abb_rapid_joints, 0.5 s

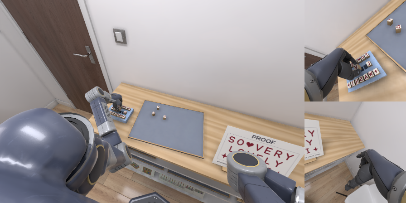R joints -13 59 71 127 -42 -99 -45, 334 -444 257, 0 0 -100, 68 -73 0, 72, tips 15 -12 123, 15 106 124, 6 44 75, -10 40 66, -22 39 60. L joints 29 24 29 86 15 -81 -47, 432 506 76, 0 0 -100, -98 -19 0, 6, tips 15 -31 124, 16 -60 126, 7 -45 65, -10 -43 57, -22 -41 52. Torso joints 640. Base. Head 32 47. Camera 101 43 701, 58 36 -73, 53 -85 0
T_ROB_R: MoveAbsJ [-13.2,58.5,71.0,127.3,-42.4,-98.7,-45.5], vmax, fine, tool0;
T_ROB_R: g_MoveTo 71.9;
T_ROB_R: Set_thumb [15.1,-12.3,123.0];
T_ROB_R: Set_index [15.3,105.5,123.8];
T_ROB_R: Set_middle [6.0,43.8,74.6];
T_ROB_R: Set_ring [-9.8,40.4,66.3];
T_ROB_R: Set_little [-21.7,39.1,60.1];
T_ROB_L: MoveAbsJ [29.3,24.1,29.2,85.7,15.3,-81.3,-46.8], vmax, fine, tool0;
T_ROB_L: g_MoveTo 6.1;
T_ROB_L: Set_thumb [15.0,-31.3,124.2];
T_ROB_L: Set_index [15.5,-60.0,125.7];
T_ROB_L: Set_middle [6.7,-44.7,64.6];
T_ROB_L: Set_ring [-9.9,-42.7,57.1];
T_ROB_L: Set_little [-21.5,-40.8,52.0];
Set_torso [640.0];
Set_base [0.0,0.0,0.0];
Set_head [32.1,47.1];

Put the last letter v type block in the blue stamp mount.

T_ROB_R: g_MoveTo 71.7;
T_ROB_R: Set_thumb [14.9,-12.0,123.1];
T_ROB_R: Set_index [15.6,105.6,124.2];
T_ROB_R: Set_middle [6.0,43.9,74.7];
T_ROB_R: Set_ring [-9.8,40.6,66.5];
T_ROB_R: Set_little [-21.3,39.8,60.8];
T_ROB_L: MoveAbsJ [29.2,22.8,29.4,83.2,15.9,-77.7,-47.7], vmax, fine, tool0;
T_ROB_L: g_MoveTo 0.0;
T_ROB_L: Set_thumb [15.2,-39.0,122.5];
T_ROB_L: Set_index [16.5,-52.3,123.6];
T_ROB_L: Set_middle [6.6,-44.7,65.1];
T_ROB_L: Set_ring [-10.0,-43.0,56.9];
T_ROB_L: Set_little [-21.2,-40.8,52.0];
